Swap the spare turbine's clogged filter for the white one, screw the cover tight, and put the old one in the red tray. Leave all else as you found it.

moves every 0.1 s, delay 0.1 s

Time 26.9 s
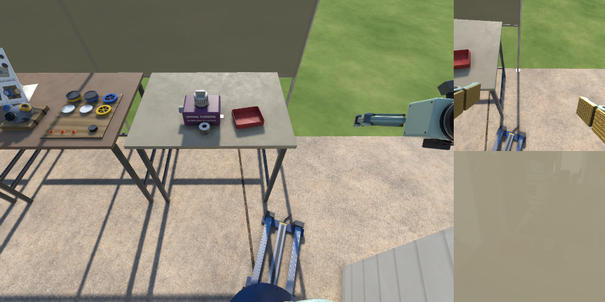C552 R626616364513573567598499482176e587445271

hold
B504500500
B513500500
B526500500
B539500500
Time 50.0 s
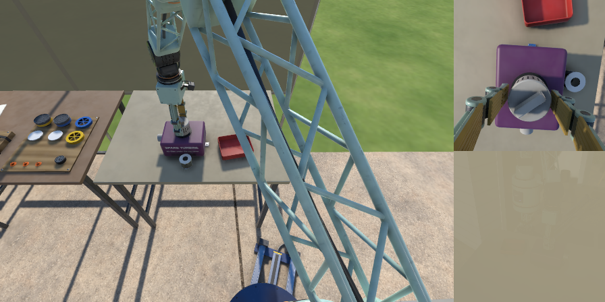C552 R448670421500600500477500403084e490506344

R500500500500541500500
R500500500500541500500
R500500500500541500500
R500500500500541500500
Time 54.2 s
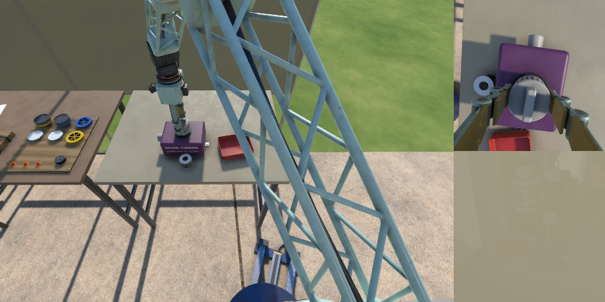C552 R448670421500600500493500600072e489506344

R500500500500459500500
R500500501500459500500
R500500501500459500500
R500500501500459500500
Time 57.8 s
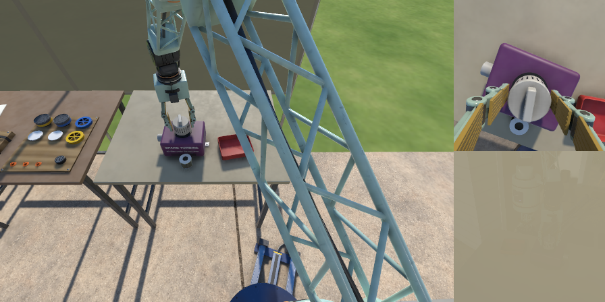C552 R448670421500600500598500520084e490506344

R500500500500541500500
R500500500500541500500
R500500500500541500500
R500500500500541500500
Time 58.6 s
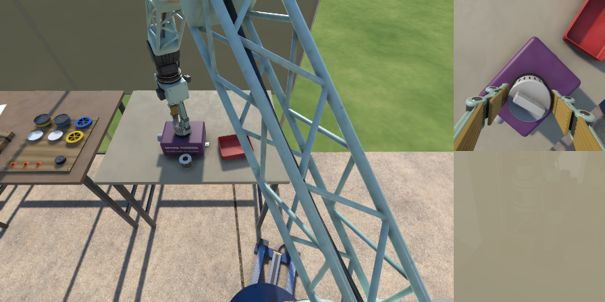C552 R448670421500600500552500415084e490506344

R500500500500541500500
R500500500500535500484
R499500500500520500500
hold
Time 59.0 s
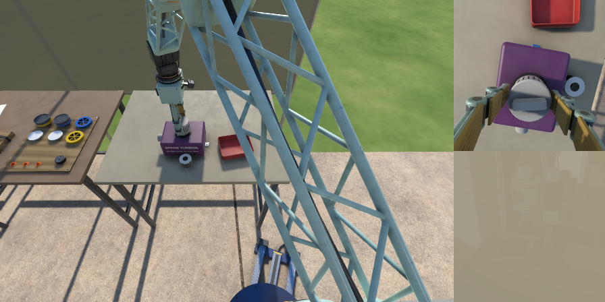C553 R448670421500600500500500400080e490506344

hold
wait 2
R500500500500500500490
hold
hold
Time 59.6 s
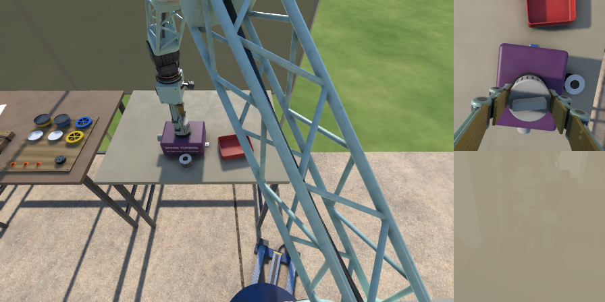C552 R448670421500600500498500400073e490506344

hold
hold
R500499500500483500500
R500498500500466500500
R500498500500459500500
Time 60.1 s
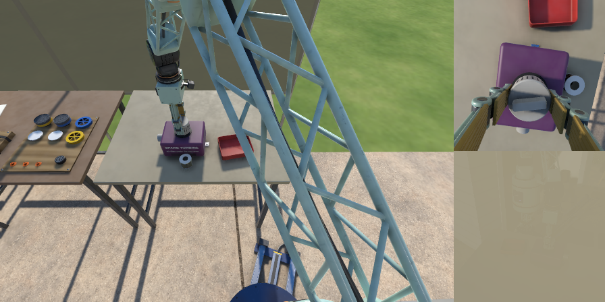C552 R448670421500600500508500400072e490506344

R500497500500459500500
R500496500500459500500
R500496500500459500500
R500496500500459500500
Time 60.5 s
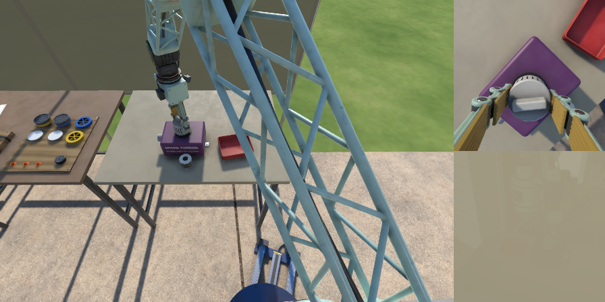C553 R448669421500600500564500423072e490506343

R500496500500459500500
R500496501500459500500
R500496501500459500500
R500496500500459500500
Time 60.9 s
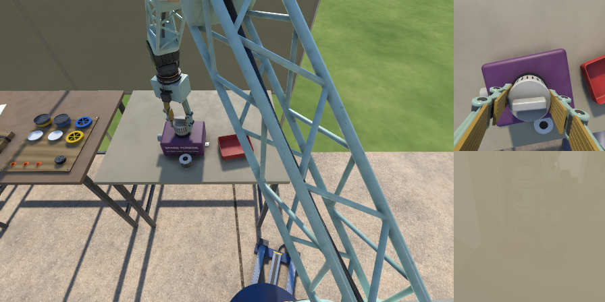C553 R448669421500600500597500474072e490506343

R500498500500462500500
R500501500500476500500
hold
hold
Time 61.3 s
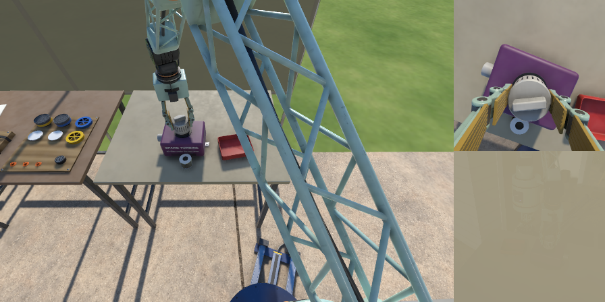C552 R448668421500600500597500525072e490505343

hold
R500494499
R500486499
R500474500
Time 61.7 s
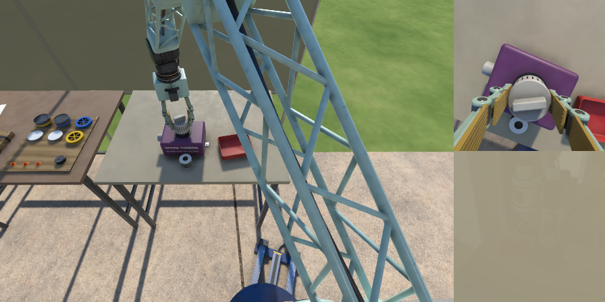C552 R448666421500600501597500526072e490504342

R499466500
R495463498
R487468495499499500500
R470486490499498499500
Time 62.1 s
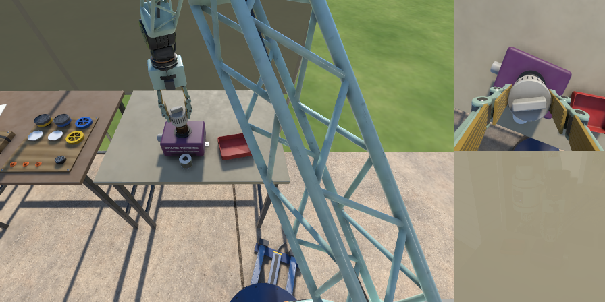C552 R446653420499600501597500526072e492498338

R455505485499497499500
R445519481500496499500
R442522479500495500500
R441522479501496501500
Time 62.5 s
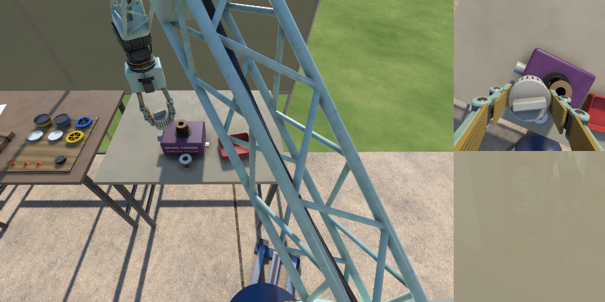C553 R427655413502600499595499531072e482501335

R441525479501496502500
R444528480500496502500
R448533482500496502500
R459540485500497502500
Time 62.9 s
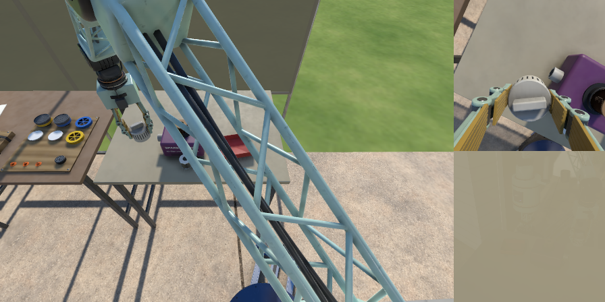C552 R403666405502600499593498536072e465512332

R470545489
R483545494501499503500
R491542497
R497531499
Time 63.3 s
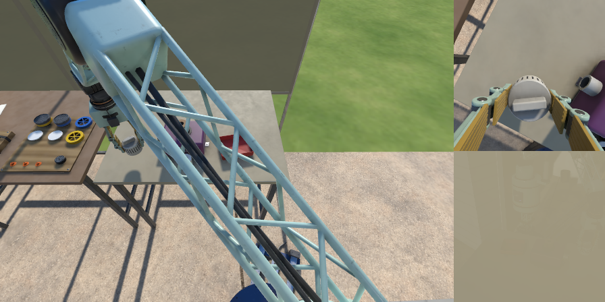C553 R391684401502600500592499539072e454526332

R500520500
R501508501
hold
hold
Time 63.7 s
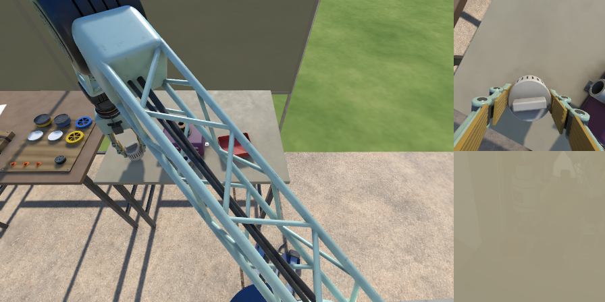C552 R391692401500600500592500539072e452531334

hold
R500506500
R500512500
R500515500
R500513500500499500521
